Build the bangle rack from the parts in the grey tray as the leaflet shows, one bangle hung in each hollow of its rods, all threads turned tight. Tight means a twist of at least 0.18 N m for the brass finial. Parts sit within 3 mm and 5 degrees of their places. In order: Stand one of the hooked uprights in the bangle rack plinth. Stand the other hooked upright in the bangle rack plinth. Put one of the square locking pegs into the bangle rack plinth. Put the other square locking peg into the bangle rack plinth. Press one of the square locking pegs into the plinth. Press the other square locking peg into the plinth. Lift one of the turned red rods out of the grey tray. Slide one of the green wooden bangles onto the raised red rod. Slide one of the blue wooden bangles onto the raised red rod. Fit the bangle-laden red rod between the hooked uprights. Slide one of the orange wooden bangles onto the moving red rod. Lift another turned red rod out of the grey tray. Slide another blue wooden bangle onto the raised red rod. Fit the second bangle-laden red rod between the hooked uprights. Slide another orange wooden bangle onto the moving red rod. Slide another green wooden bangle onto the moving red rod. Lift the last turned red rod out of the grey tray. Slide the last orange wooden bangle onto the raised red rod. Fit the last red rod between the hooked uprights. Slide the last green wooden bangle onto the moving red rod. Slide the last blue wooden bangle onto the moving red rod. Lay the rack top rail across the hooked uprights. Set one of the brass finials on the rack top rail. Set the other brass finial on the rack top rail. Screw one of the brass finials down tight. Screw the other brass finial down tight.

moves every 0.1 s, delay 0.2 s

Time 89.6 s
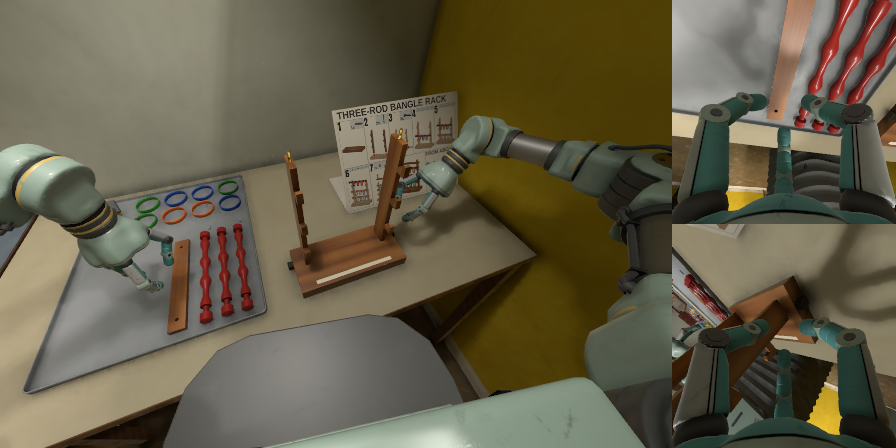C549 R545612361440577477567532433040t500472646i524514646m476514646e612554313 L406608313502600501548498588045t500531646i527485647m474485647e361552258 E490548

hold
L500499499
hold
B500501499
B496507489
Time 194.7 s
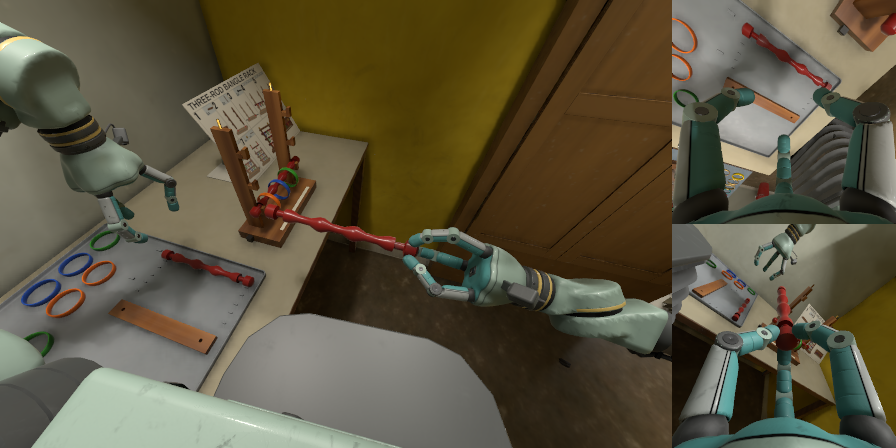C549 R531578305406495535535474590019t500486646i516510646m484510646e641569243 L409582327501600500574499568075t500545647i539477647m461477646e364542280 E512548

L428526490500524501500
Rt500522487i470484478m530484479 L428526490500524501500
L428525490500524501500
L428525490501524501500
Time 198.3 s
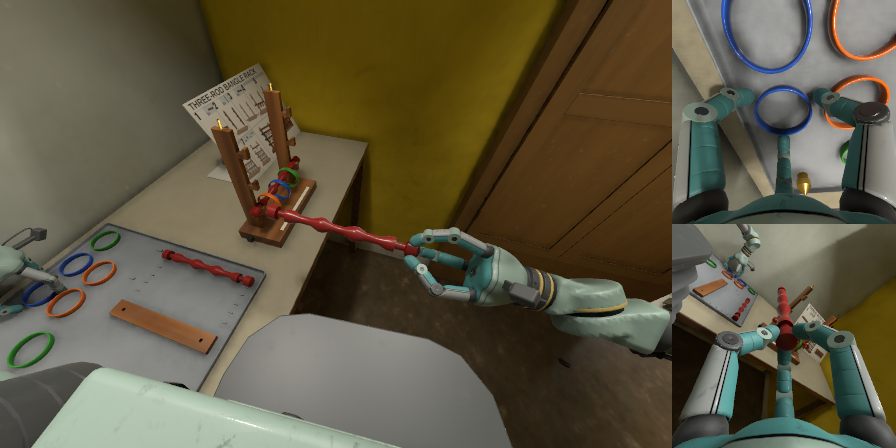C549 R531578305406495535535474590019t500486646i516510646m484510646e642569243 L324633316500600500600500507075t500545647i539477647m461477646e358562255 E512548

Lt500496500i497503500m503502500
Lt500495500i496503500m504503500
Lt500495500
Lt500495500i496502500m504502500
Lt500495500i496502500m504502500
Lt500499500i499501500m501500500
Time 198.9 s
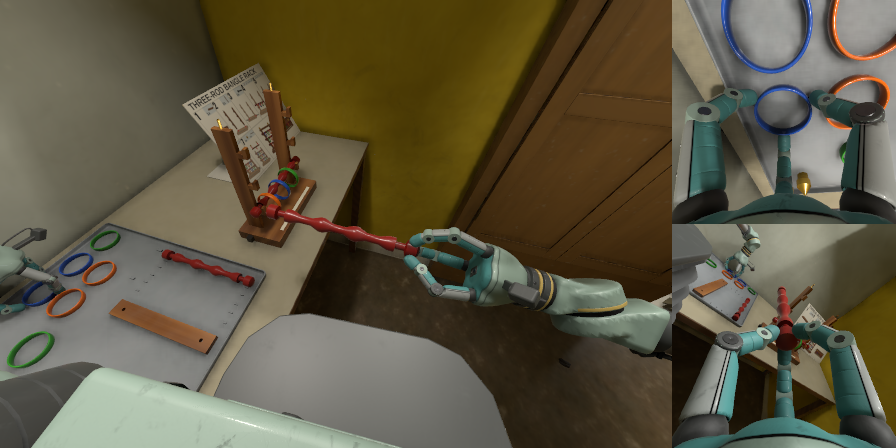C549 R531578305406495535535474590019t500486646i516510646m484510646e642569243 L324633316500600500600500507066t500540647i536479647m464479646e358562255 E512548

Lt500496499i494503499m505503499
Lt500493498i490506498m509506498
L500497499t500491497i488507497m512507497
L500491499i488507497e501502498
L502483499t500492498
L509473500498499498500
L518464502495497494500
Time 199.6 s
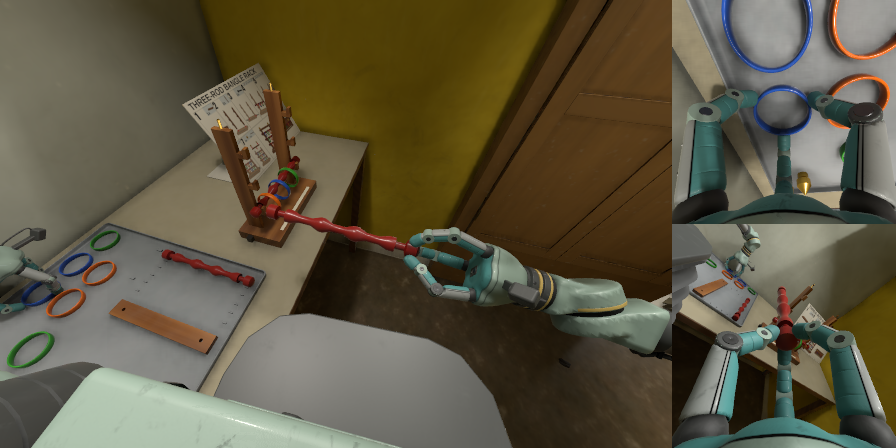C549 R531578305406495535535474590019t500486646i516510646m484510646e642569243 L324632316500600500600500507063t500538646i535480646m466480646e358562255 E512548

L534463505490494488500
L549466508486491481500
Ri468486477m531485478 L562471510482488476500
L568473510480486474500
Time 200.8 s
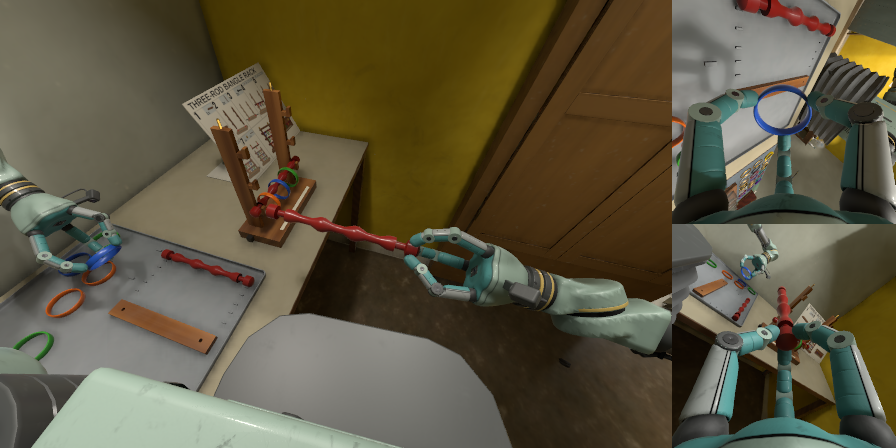C549 R531578305406495535535474590019t500486646i516510646m484510646e642569243 L380603323570563466569453555063t500538646i535480646m466480646e363552279 E512548

L573477508479485472500
L573477508479484472500
L574478507479484472500
L574477507479484472500
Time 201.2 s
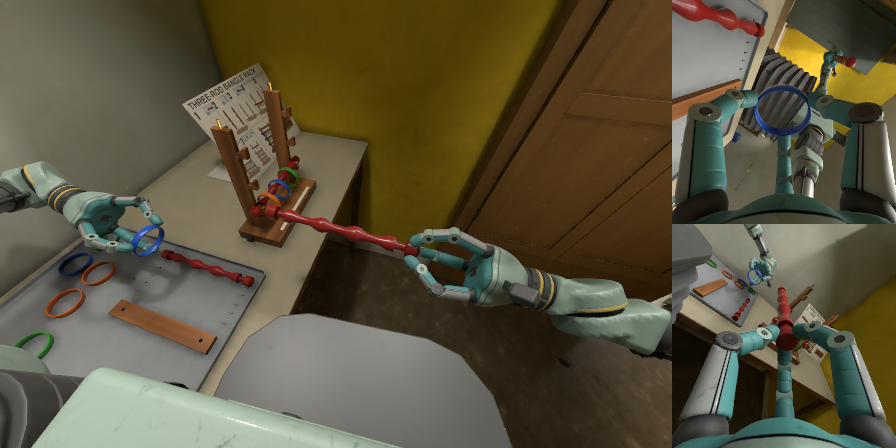C549 R531578305406495535535474590019t500486646i516510646m484510646e642569243 L407594327591526467541451577063t500538646i535480646m466480646e364554281 E512548

L575477507478485473500
L574478507479485474500
L571481503481487477500e508505518
L563485500485488482500
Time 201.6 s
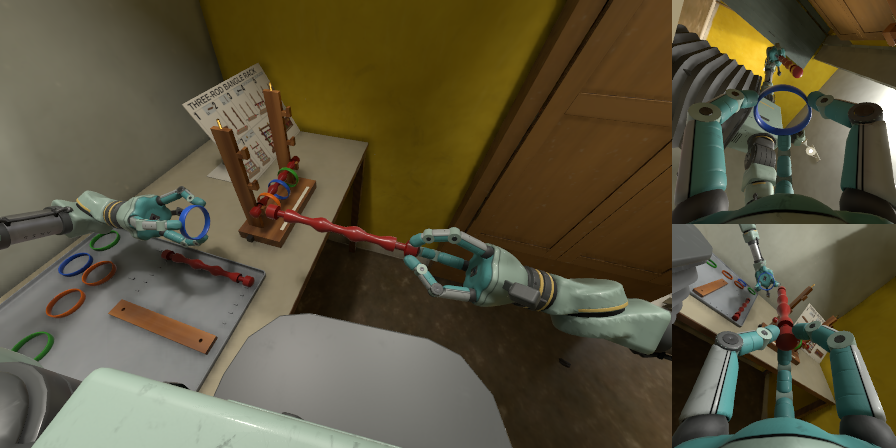C549 R531578305406495535535474590019t500486646i516510646m484510646e642569243 L433586330598486483511465593063t500538646i535480646m466480646e364556281 E512548

L549490496490492489500
L533495495495495494500
L517498495
hold
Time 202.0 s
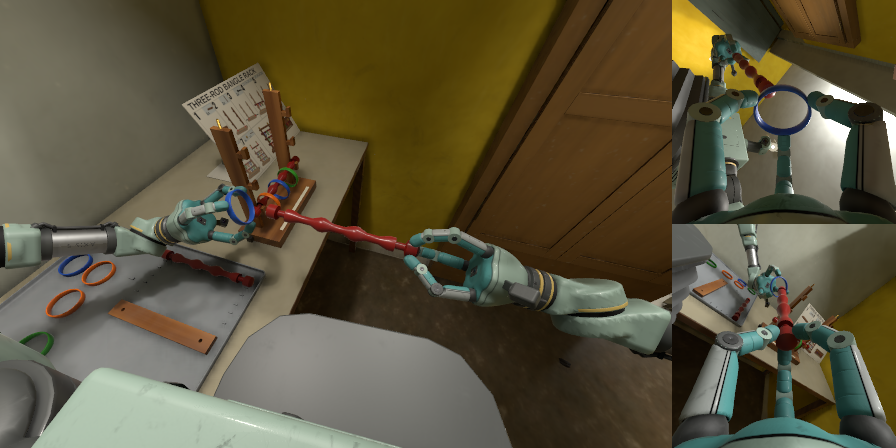C549 R531578305406495535535474590019t500486646i516510646m484510646e642569243 L455579332592461501492484598063t500538646i535480646m466480646e367558287 E512548

hold
hold
Rt500520489i468485477
hold
hold
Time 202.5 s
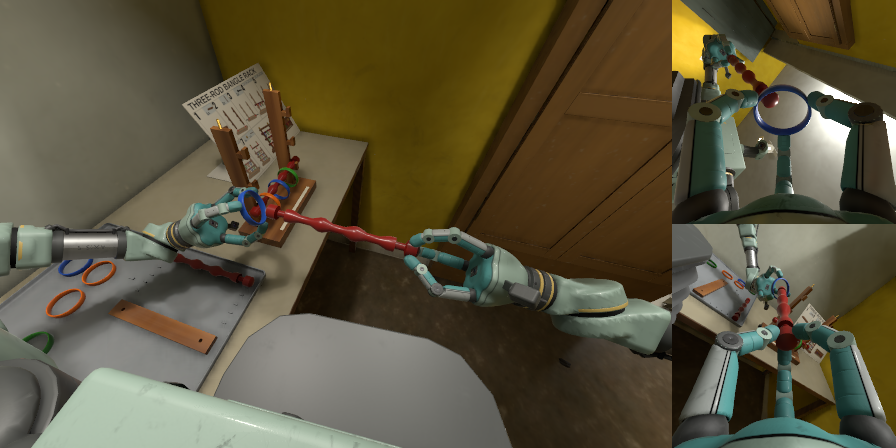C549 R531578305406495535535474590019t500486646i516510646m484510646e642569243 L460579331591459503490486598063t500538646i535480646m466480646e368559289 E512548

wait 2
L507499496
L515499493
L528499488
L538500485
L546500483
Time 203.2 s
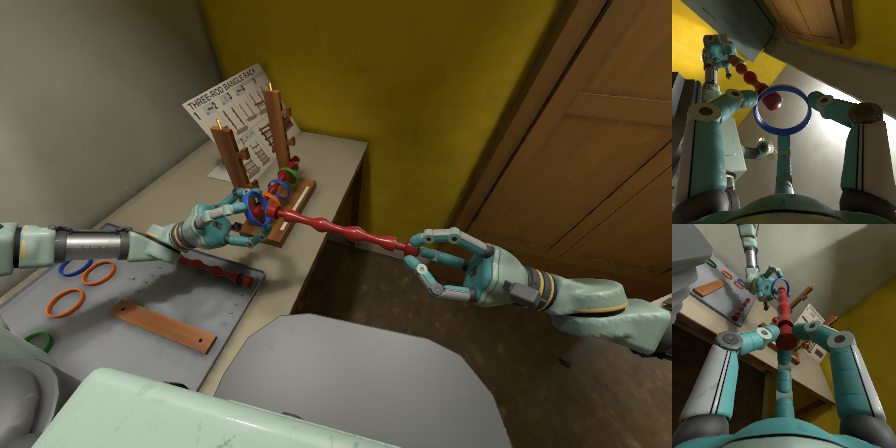C549 R531578305406495535535474590019t500486646i516510646m484510646e642569243 L463579329591459503490486598063t500538646i535480646m466480646e368560289 E512548

L549500482e518507527
L549500482500500501500
L549500481
L549500481
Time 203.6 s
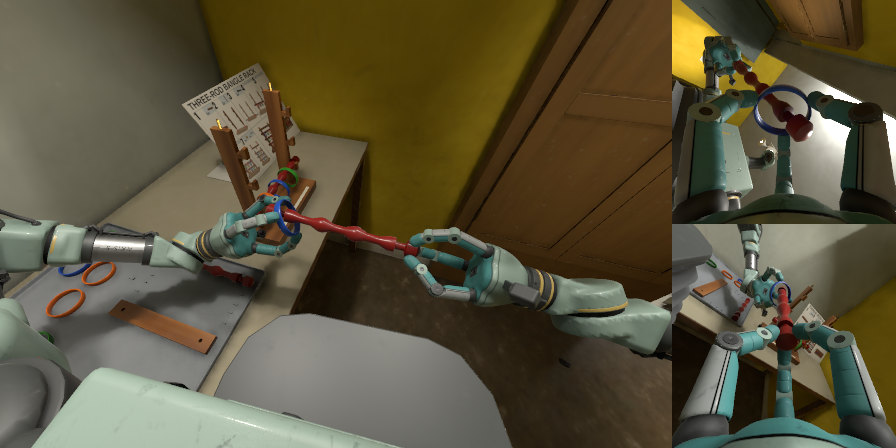C549 R531578305406495535535474590019t500486646i516510646m484510646e642569243 L479580324591459503490486598063t500538646i535480646m466480646e372562296 E512548

L549500481
L548499482500501501500e532518529
L547500482500503501500e534515530
L542502485501508502500m512505497e535508530
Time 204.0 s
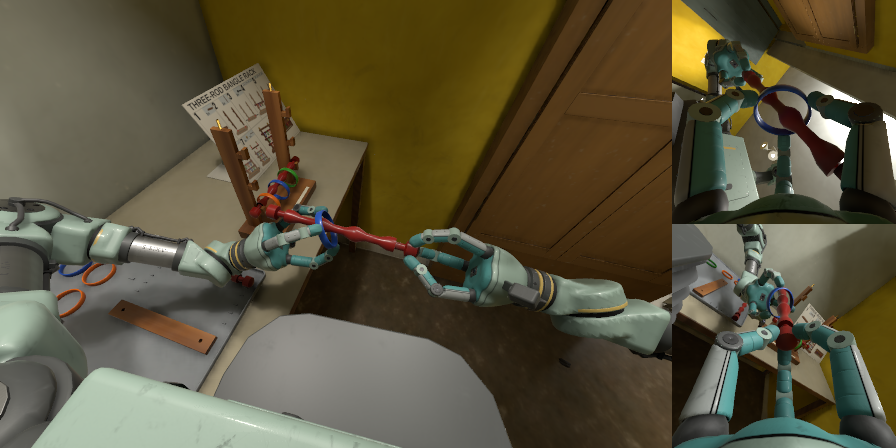C549 R531578305406495535535474590019t500486646i516510646m484510646e641569243 L496580318591459503490486598063t500538646i535480646m466480646e381568306 E512548

L536503488501512503500e535501528
L527504492501515504500e530492525
L520505494501515504500e527488522
L511506497500512503500
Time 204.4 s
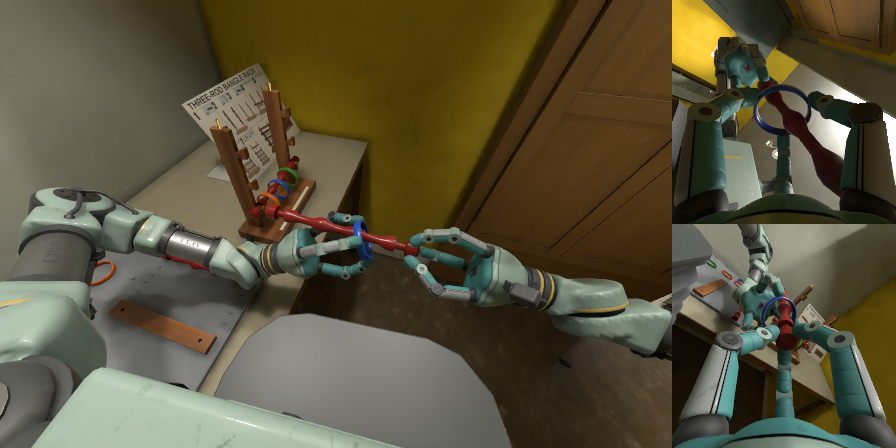C549 R531578305406495535535474590019t500486646i516510646m484510646e641569243 L511581312592462494501485599063t500538646i535480646m466480646e393572316 E512548

L505505498500507502500
L501504499
L500502499
hold
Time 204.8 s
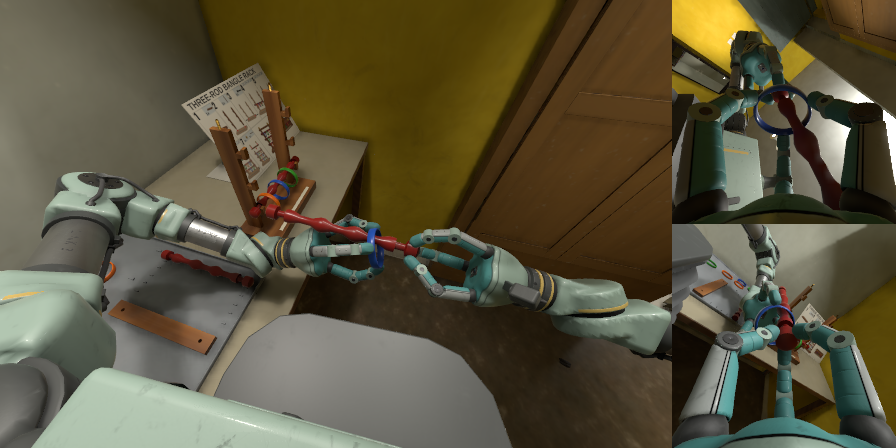C549 R531578305406495535535474590019t500486646i516510646m484510646e641569242 L515583311592465481514485598063t500538646i535480646m466480646e400569322 E512548

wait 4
L499500499
hold
hold
Rt500519490i467485476m531486479 L499499499
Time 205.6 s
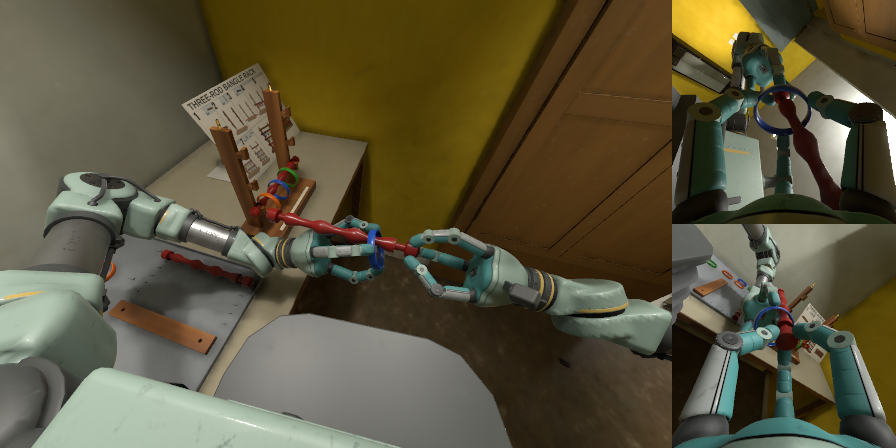C549 R531578305406496535535474590019t500486646i516510646m484510645e641568242 L515584311592465481514485598063t500538646i535480646m466480646e401569322 E512548

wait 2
Lt500496500i494503499m506503499
Lt500499500i499500500m501500500
Lt500501500i501499500m499499500
Lt500502500i502499500m498499500
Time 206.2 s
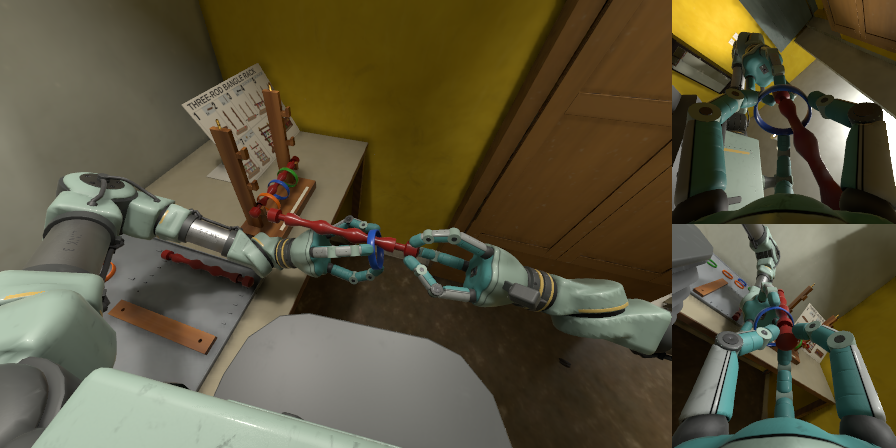C549 R531578305406496535535474590019t500486646i516510646m484510645e641568242 L515584311592465481514485598064t500539647i535480646m465480646e400569322 E512548

Lm499499500
hold
hold
hold
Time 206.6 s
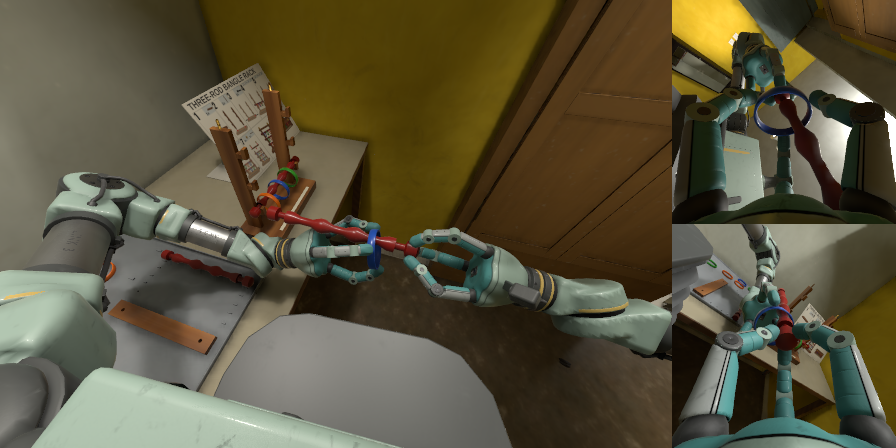C549 R531578305406495535535474590019t500486646i516510646m484510645e641568242 L515584311592465481514485598068t500541647i537479646m463479646e400569322 E512548

Lt500503500i502499500m498499500
hold
hold
Lt500502500
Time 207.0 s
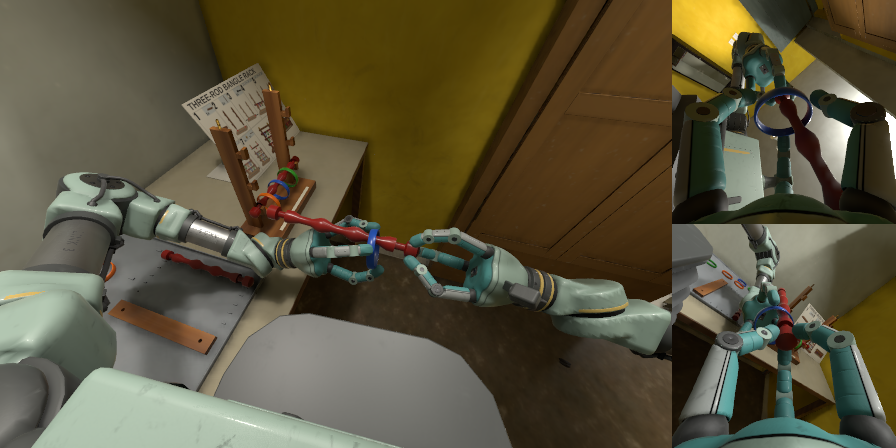C549 R531578305406495535535474590019t500486646i516510646m484510645e641569242 L515584311592465481514485598070t500542647i538478646m463478646e400569322 E512548

hold
hold
hold
hold
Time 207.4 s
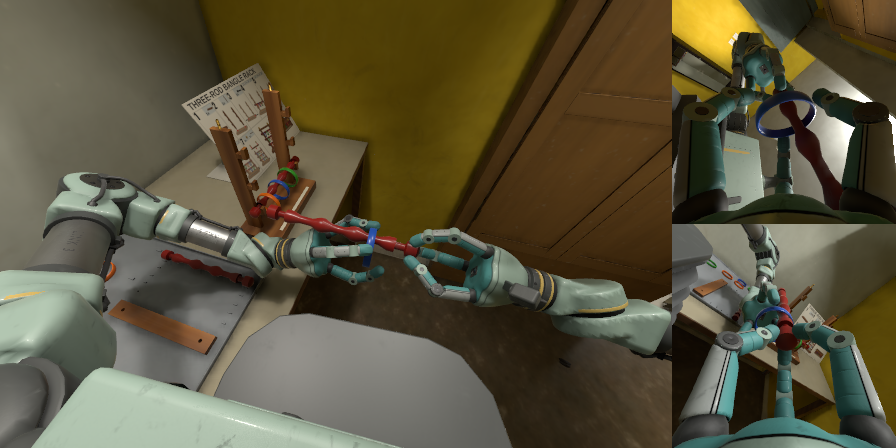C549 R531578305406495535535474590019t500486646i516510646m484510645e641569242 L515584311592465481514485598073t500544647i539478646m462478646e400569322 E512548

hold
L499500499t500503500i502499500m498499500
L499501499t500506500i505497500m494497500
R500499499 L495503500i505497500
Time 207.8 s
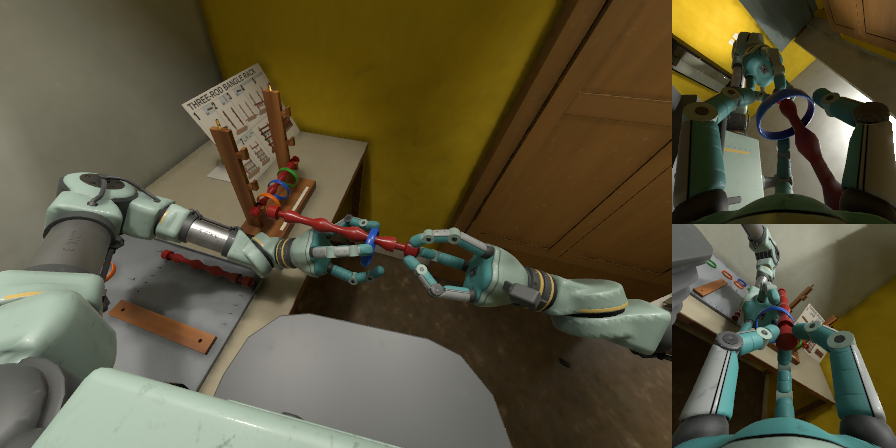C549 R531578305406495535535474590019t500486646i516510646m484510645e641569242 L515584311592465481514485598074t500545647i539478646m462478646e400569322 E512548

L489504502
L476506506
R500498499501500501500 L462507509t500501500e478493486
L447508514e468491478
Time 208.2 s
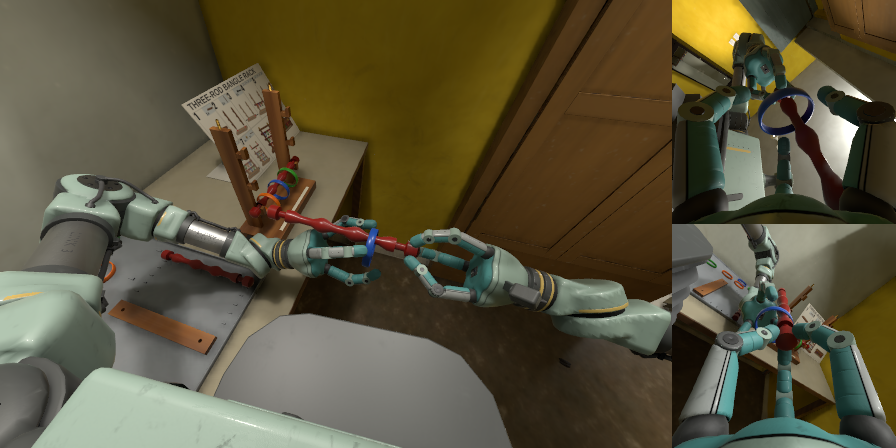C549 R531578305406495535535474590019t500486646i516510646m484510645e641569242 L513586312592465481514485598085t500550647i544475646m456475646e399569321 E512548

L437508517e462494470
L431509518503499500500e460492466
R499499499 L428512515505498501500e463495464
L428517510511494504500e462495458
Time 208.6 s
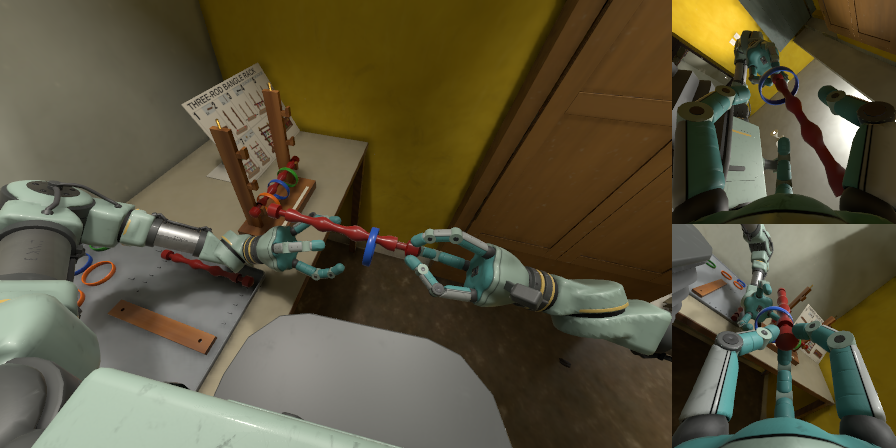C549 R532578305406494535535474590019t500486646i516510646m484510645e641569242 L494589317592465481514485598086t500551647i544475646m456475646e389566314 E512548

L428521505517491507500
L428524501521489512500
R500499499500500500500 L428524498524489515500
R500499499 L428523496524490520500
